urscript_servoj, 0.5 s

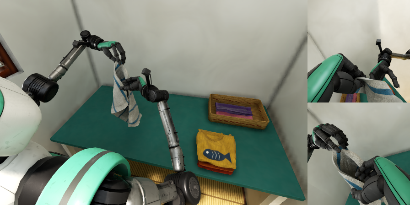R joints 33 31 -22 111 75 -51 58, 501 -16 1256, -9 96 -25, 100 9 -1, 30, tips 15 25 124, 21 69 126, 4 69 125, -13 69 122, -28 71 109. L joints 85 9 -30 33 111 -96 -58, 562 20 1343, -21 -61 -77, 0 79 -62, 0, tips 15 -40 125, 25 -49 125, 3 -48 126, -12 -47 122, -27 -49 110. Torso joints 397. Base. Camera -52 -361 1651, 74 26 -62, 31 -95 -4
servoj([0.5795, 0.5410, -0.3773, 1.9297, 1.3148, -0.8913, 1.0143]) # right
rq_move(176) # right
set_thumb([0.015, 0.025, 0.124]) # right
set_index([0.021, 0.069, 0.126]) # right
set_middle([0.004, 0.069, 0.125]) # right
set_ring([-0.013, 0.069, 0.122]) # right
set_little([-0.028, 0.071, 0.109]) # right
servoj([1.4920, 0.1520, -0.5293, 0.5760, 1.9441, -1.6754, -1.0134]) # left
rq_move(255) # left
set_thumb([0.015, -0.040, 0.125]) # left
set_index([0.025, -0.049, 0.125]) # left
set_middle([0.003, -0.048, 0.126]) # left
set_ring([-0.012, -0.047, 0.122]) # left
set_little([-0.027, -0.049, 0.110]) # left
set_torso([0.397])
set_base([0.000, 0.000, 0.0000])

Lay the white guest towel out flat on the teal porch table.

servoj([0.5644, 0.5279, -0.4042, 1.9807, 1.2471, -0.8787, 1.0776]) # right
rq_move(177) # right
set_middle([0.004, 0.068, 0.125]) # right
set_ring([-0.013, 0.070, 0.122]) # right
set_thumb([0.018, -0.065, 0.114]) # left
set_index([0.019, -0.035, 0.119]) # left
set_middle([0.004, -0.041, 0.122]) # left
set_ring([-0.012, -0.048, 0.122]) # left
